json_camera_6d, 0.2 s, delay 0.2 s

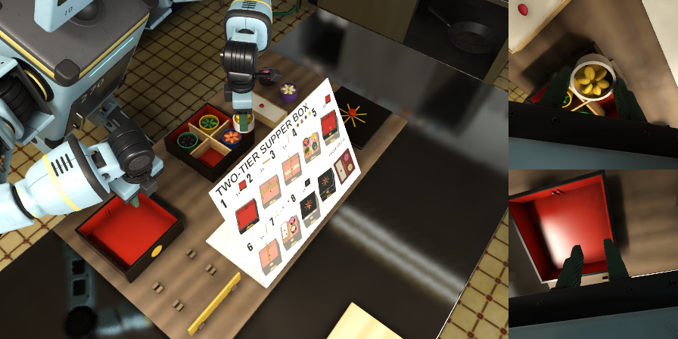R -260 61 1006, -14 48 87, 62 -64 46, 30. L -28 -139 1171, 1 57 82, 3 82 -57, 57. Base. Camera 1000, 0 -58 -81
{"right": {"position": [-0.260, 0.061, 1.006], "rotation": [-0.773, -0.599, 0.210, 0.619, -0.639, 0.456], "gripper": 0.030}, "left": {"position": [-0.028, -0.139, 1.171], "rotation": [1.000, -0.029, 0.004, 0.026, 0.820, -0.571], "gripper": 0.057}, "base": [0.000, 0.000, 0.000]}

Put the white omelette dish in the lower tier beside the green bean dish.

{"right": {"position": [-0.261, 0.061, 1.006], "rotation": [-0.773, -0.599, 0.210, 0.620, -0.639, 0.455], "gripper": 0.030}, "left": {"position": [-0.100, -0.087, 1.146], "rotation": [0.996, -0.079, 0.041, 0.088, 0.813, -0.575], "gripper": 0.047}, "base": [0.000, 0.000, 0.000]}
